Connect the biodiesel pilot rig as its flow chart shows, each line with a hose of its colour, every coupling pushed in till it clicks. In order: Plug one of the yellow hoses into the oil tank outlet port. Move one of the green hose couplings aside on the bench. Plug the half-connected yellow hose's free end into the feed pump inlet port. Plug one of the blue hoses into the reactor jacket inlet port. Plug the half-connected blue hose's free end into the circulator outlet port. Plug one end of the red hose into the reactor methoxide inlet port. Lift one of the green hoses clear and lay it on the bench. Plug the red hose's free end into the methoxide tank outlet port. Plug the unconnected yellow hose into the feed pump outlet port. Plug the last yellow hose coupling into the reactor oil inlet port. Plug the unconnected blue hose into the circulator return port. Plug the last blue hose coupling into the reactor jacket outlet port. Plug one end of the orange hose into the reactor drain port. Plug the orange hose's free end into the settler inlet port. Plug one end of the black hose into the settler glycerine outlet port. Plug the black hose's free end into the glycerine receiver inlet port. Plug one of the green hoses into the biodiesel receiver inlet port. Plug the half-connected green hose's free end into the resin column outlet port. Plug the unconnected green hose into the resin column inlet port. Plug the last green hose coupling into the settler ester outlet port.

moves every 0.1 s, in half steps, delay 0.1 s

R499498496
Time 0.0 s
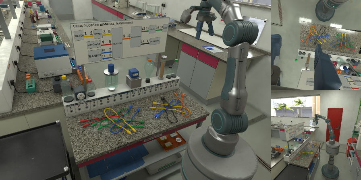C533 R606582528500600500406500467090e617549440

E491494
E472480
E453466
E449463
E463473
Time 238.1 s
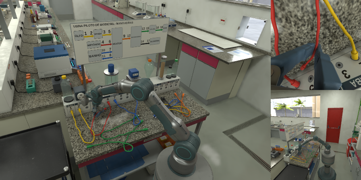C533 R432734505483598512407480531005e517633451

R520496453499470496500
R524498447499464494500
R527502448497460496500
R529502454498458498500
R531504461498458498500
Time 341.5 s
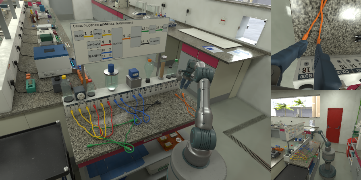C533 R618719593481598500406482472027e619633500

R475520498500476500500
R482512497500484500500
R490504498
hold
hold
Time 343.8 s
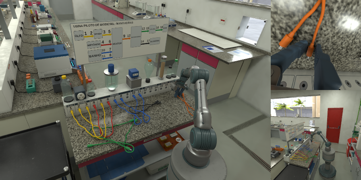C533 R609740589482598497412483457026e614637504

R499500497500500500474
hold
hold
hold
hold
hold
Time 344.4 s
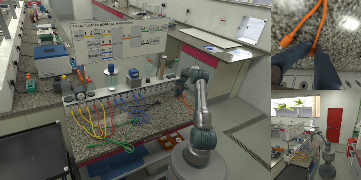C533 R609740589482598497411483457016e614638504

R497478496
R497456496
R497436496
R495430493
R486430484
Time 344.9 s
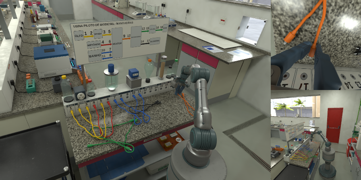C533 R608732589482598498412483457016e614635502

R475438474
R463452461
R454466450
R439472435
R426474420
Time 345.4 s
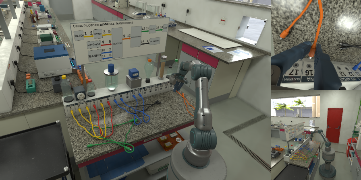C533 R600719580482598498411483457016e611625493

R415472410
R409470405
R407470404499498502500
R407470404
R406472407
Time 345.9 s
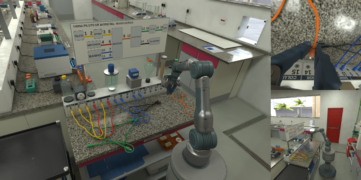C533 R578713557482598498412483456016e602611475

R402476411498500499500
R392486422501498498500
R383496438502498496500
R376510461505500496500
R373522479505500496500
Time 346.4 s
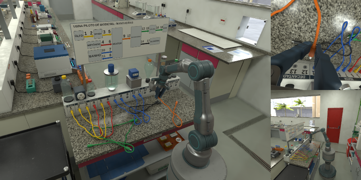C533 R550710538485599499412486455016e594604460

R372532495505500494500
R373536506506500492500
R375538512508500493500
R378538514508500493500
R391538520507500495500
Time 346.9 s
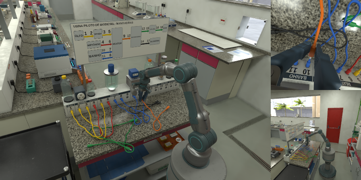C533 R518719538493600505411496455016e577612466

R407538529506500496500
R433536535505500498500
R454532537
R474524534
R486516527
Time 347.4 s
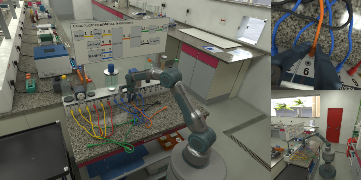C533 R498729546497600508411501455016e560626475

R496506516
R500500504
hold
hold
hold
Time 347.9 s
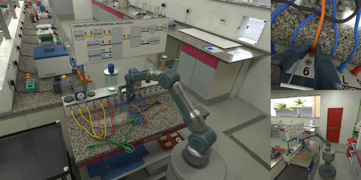C533 R497730548496600509411500455016e558629478

hold
hold
R506496501
hold
hold
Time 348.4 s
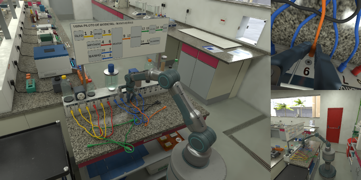C533 R497730549496600508411501455016e558629478

hold
R500496504496500498500
R498492508493500496500
R495494513
R494496517
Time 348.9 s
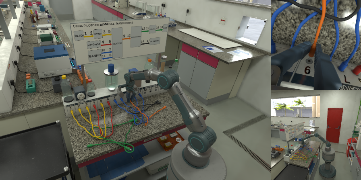C533 R497730550498600505411501455016e557631480

R494498517
R494496515
R495496513
R494498517
R493498519
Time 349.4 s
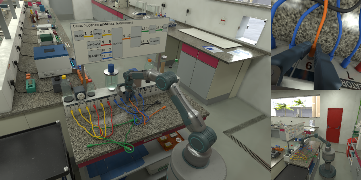C533 R495729554498600505411501455016e556636483

R493498519
R493498519
R496498516
R500498509
R500498504
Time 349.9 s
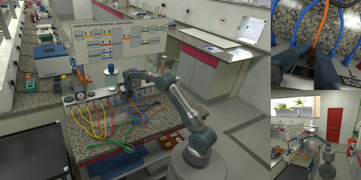C533 R494729555499600504411501455016e554639485

hold
hold
R501498503502500501511
R502498501
R501498498
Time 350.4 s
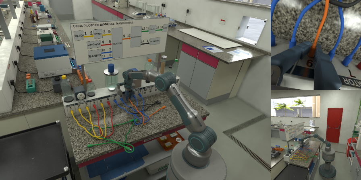C533 R493729556498600505411501455022e555638484

hold
R502496496
hold
hold
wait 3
R506480492
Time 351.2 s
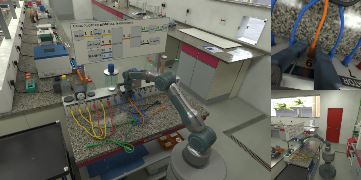C533 R493730555498600505411501455027e555637484

R512462486500502500500
R524448479499506502500
R541448480499514502500
R569458482498524504500
R592472485498534505500
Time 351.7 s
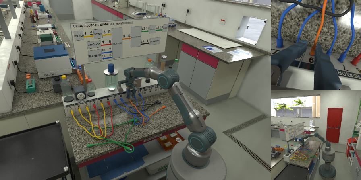C533 R498721552498600505409500460027e559630480

R611482486499542508500
R620484486499548508500
R623482483498548508500
R624484483499548506500
R623484484500548506500
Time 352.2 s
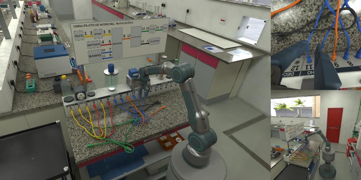C533 R525716548493600506400493496027e577615471

R624484486500548506500
R621484487501548506500
R618486486503546505500
R607486487504542505500
R594488489501536504500
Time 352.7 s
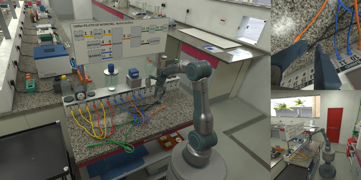C533 R556713545489599511408486538027e594605460

R576490492501530502500
R561492494503524501500
R543492494503518501500
R532494493500512500500
R515496497
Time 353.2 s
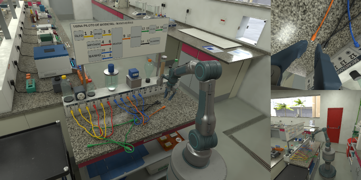C533 R575711543489598516422482559027e602601453

R506498498
R502498499502500499500
hold
hold
R499498498
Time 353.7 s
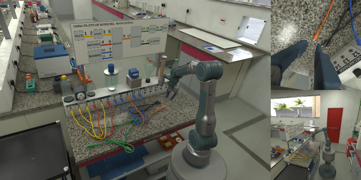C533 R577711543490598516423482561027e602601452

hold
hold
hold
R498498497
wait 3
R494516499500504500500
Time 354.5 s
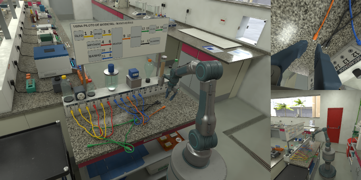C533 R576711543490598516423482561027e602601452

R487536503500508500500
R477556506498512501500
R472564507500514500500
R474566506500516500500
R477562504501514501500
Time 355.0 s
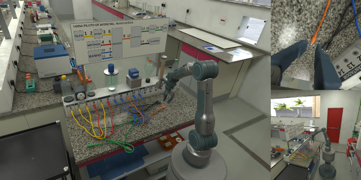C533 R572722544491598516428482567027e599604459

R483556502501510501500
R489550500
R494540500500502500500
R499532499
R500524497
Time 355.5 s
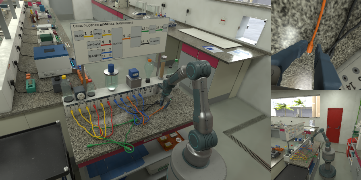C533 R568735545492598517433482572027e594608468

R500518497501500501500
hold
R501502499
hold
hold
R501500499500500500474
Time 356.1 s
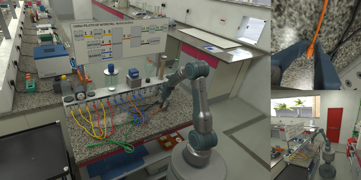C533 R568740545492598517434482573026e594610471

hold
hold
hold
hold
hold
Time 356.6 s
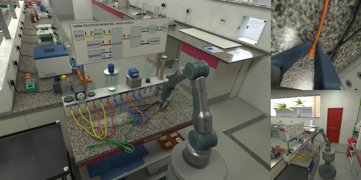C533 R568741545492598517434482573015e594610471

hold
hold
R501480499
R499458499500498500500
R493434502500492500500
R486424506500482497500
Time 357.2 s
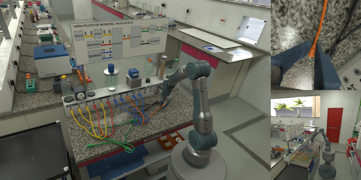C533 R568735545492598517433482572015e594608469

R476428513499466496500
R468440516495454494500
R461458522495444494500
R455472523496438493500
R451486524495434491500
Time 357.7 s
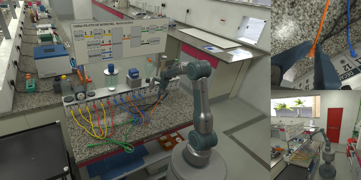C533 R560721549491599511410487542015e594607465

R451492523496432491500
R454500522498434492500
R456502522501436492500
R460508520502442492500
R464512520503450494500
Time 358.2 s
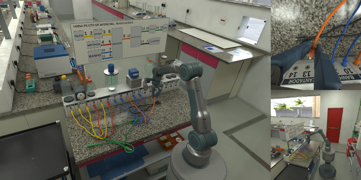C533 R548720556495600505401496485015e587613474

R468520526501460496500
R470526531501468496500
R471530536501478496500
R474528539503488499500
R482522533
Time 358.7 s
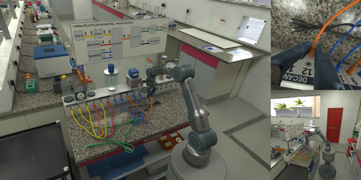C533 R540727564498600504410500457015e579621483

R488514523
R496504512
hold
hold
hold
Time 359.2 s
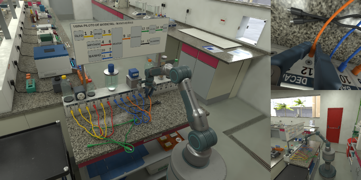C533 R537730568498600505410500456015e577626487

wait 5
R501494503500498500500
R498494508
R494494512
R493498514
R493498514
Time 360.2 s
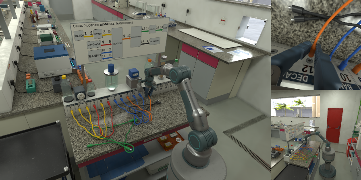C533 R537729570497600505411500455015e577627488

R494498512
R494496512
R495496515
R493496519
R493496519
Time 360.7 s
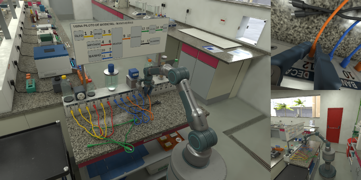C533 R535729573498600504411500455015e575631491

R493496519
hold
R498496508
R500496504
R501496503504498502500
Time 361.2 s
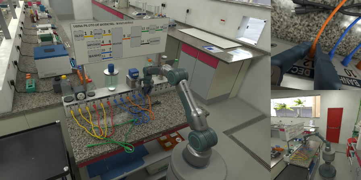C533 R534729575498600504410500455015e575633493

hold
hold
R500496500502500501511
hold
R499496497
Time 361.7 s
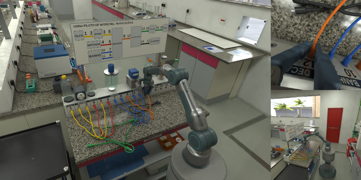C533 R534729575497600505411500455015e575632492

R499496497
hold
hold
hold
R505478489
R509460482500502500500
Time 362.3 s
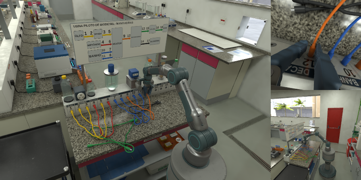C533 R534729575497600505411500455026e575631492

R515448476499510502500
R522456473499520502500
R534472476498534504500
R541486476498546506500
R546496476497554508500
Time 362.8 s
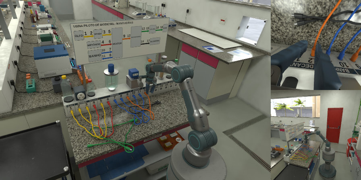C533 R539720569496600505404498472026e579624485

R547498477498556508500
R546500476499556506500
R543500478502552506500
R537500480502548506500
R536498482501544506500
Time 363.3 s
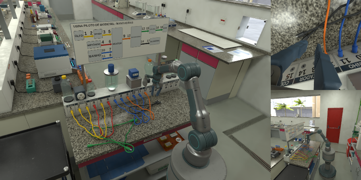C533 R549720564493600507402492516026e586617479

R530498487501538504500
R527498491501536504500
R529498493503540503500
R535500490502546504500
R535500489503548505500
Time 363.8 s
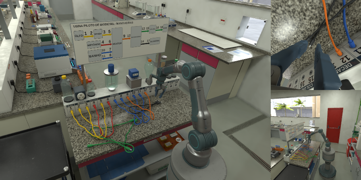C533 R558720561492599512417487554026e591612474

R532498490505544504500
R529498491504540502500
R524498493503534503500
R520500496503526503500
R514498496502518501500
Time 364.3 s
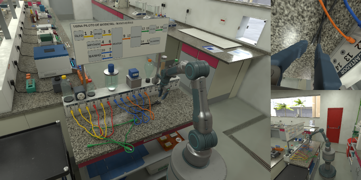C533 R566721559494598517442482580026e594609470

R508498496501510498500
hold
hold
hold
R502512508500502500500
R507530519
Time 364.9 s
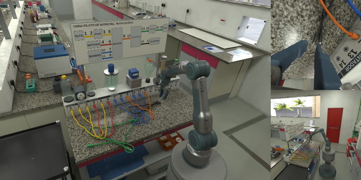C533 R567721559495598518447482583026e594609469

R511546526500502500500
R513552525502504501500
R510552518
R505548510
R501542503500500500500
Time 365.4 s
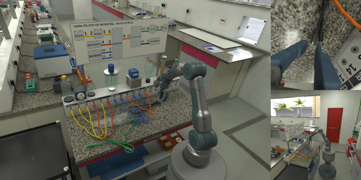C533 R569731564496598518450482585026e593614478

R500534496
R501518479500504500500
R501506468502508501500
R494498464502510501500
R485498470500510500500
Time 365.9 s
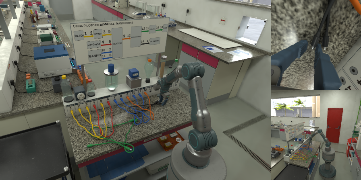C533 R569740562496598519452482586026e592616480

R477500480498508499500
R473500488500506500500
R475500492500504500500
R480500495500504500500
R488500496
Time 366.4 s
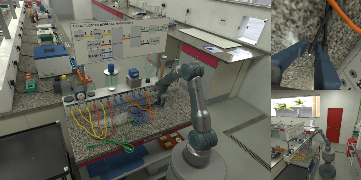C533 R564740558497598519458482589026e590615478

R495500497
hold
hold
R499500497501500503474
hold
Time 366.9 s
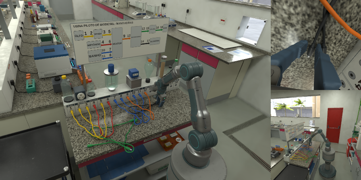C533 R563740558498598519458482589026e589615478

hold
R500498500500502500500
hold
hold
hold
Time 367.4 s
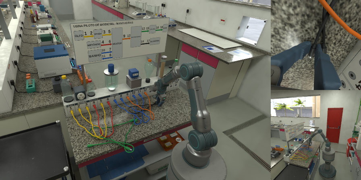C533 R562741558497598519459482589016e589615478

R501498498
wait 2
R508478502500492500500
R515458505501484498500
R517450511501474498500
R513456514497466496500
R508470517495452497500
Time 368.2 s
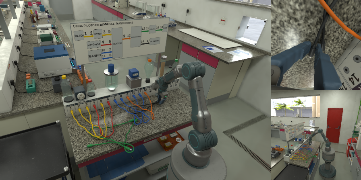C533 R565734559496598519450482585016e591613475

R505480521495440494500
R502488523494434492500
R503488524495430491500
R503488525496428491500
R503488523499428489500
